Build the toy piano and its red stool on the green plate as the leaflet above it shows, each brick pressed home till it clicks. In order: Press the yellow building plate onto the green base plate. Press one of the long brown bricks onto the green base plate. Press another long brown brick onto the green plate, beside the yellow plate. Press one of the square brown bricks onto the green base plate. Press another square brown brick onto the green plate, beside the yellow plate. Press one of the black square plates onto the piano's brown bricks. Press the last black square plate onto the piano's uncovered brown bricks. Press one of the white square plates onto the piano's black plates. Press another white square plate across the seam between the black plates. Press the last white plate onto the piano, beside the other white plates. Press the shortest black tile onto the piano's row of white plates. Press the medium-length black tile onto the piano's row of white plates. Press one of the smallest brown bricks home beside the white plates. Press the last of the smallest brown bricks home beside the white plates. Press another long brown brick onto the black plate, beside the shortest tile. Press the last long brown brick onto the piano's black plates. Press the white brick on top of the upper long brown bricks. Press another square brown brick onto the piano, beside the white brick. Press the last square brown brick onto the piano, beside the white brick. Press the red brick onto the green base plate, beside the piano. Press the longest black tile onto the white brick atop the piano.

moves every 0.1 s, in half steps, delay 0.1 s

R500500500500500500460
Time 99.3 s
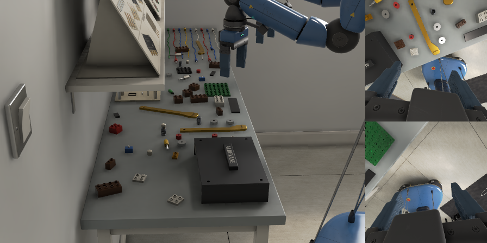C525 R582635730500600500555500584094e653584694 L540629619500600500555500584094e611593592

R511500503500500500460
R527502507500502500460
R555504513500506500500
R588508520500508500500
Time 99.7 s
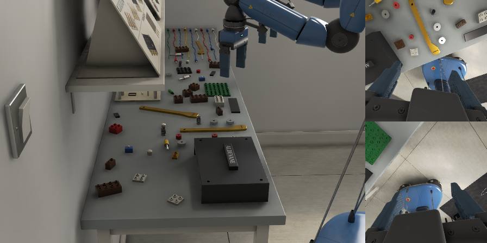C525 R586636732500600500556500583086e655586694 L540629619500600500555500584094e611593592

R609512528500508500460
R619512529500510500468
R619512529500510500500
R619512529500510497500
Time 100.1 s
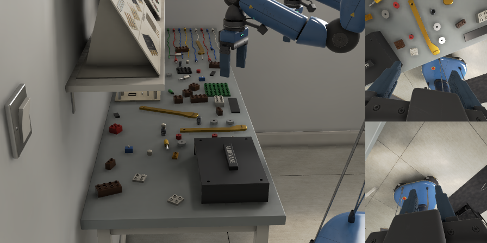C525 R610638737499600500562501579032e671592690 L540629619500600500555500584094e611593592

R616512529500510497500
R612512528501510499500
R590510523501508499500
R561506516
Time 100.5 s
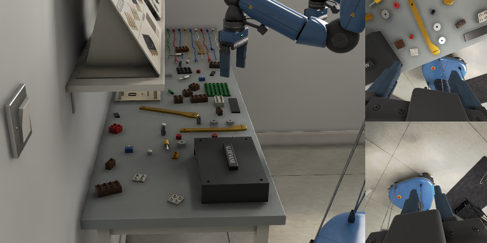C525 R635641743500600500567500574032e685596683 L540629619500600500555500584094e611593592

R531502509500502500500
R511502503
hold
R499500501
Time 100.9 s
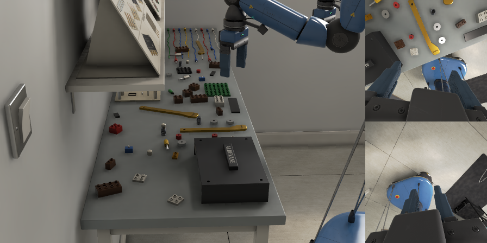C525 R641641745499600500568501573032e688596681 L540629619500600500555500584094e611593592

hold
hold
hold
B503498503
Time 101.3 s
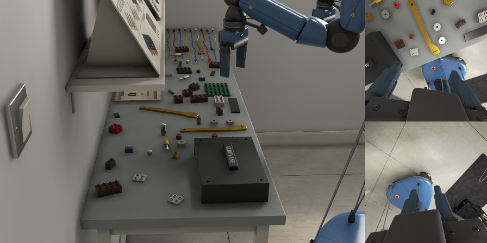C525 R641641745500600500568500573032e688596681 L540629619500600500555500584094e611593592

B507494509
B511490515
L499500504 B515487519
B520484524
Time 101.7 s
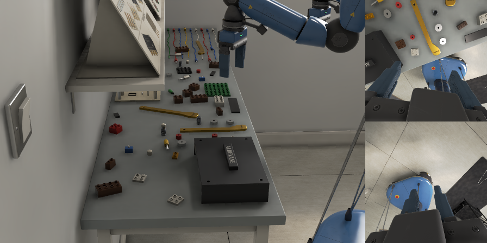C525 R636641747500600500566500575032e685596685 L539629618500600500552500585094e611593593

B524480529
B528477534
B530476538
B533474541
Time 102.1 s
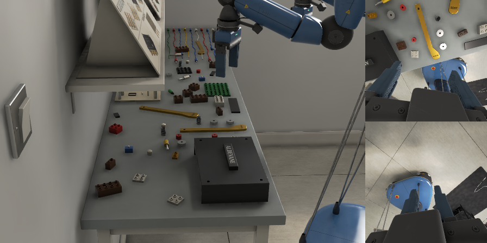C525 R619641757499600500558500581032e675596697 L534629619500600500544500590094e609593600

B535472543
B537471546
B538470547
B539470547
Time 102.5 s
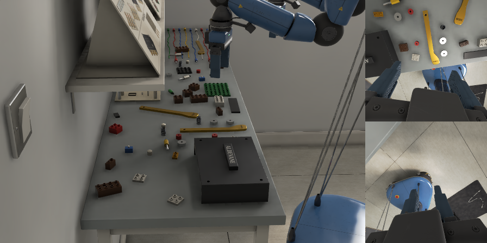C525 R594641766500600500547500588032e658596714 L529629618500600500531500595094e605593609

B539470547
B538470547
B536471545
B535472543
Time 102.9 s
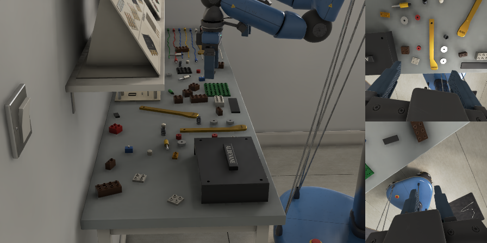C525 R565641772500600500533500594032e636596730 L522629616500600500517500599094e599593618

B532474540
B530476537
B526479533
B523481529
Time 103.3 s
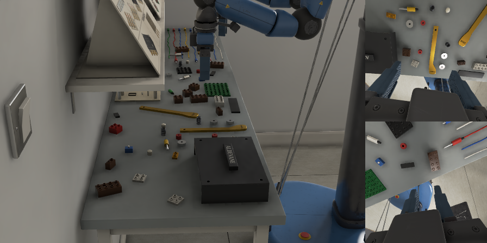C525 R541642774500600500522500598032e616596741 L517629614500600500505500600094e594593626

B519484524
B515488519
B510492513
B506495507
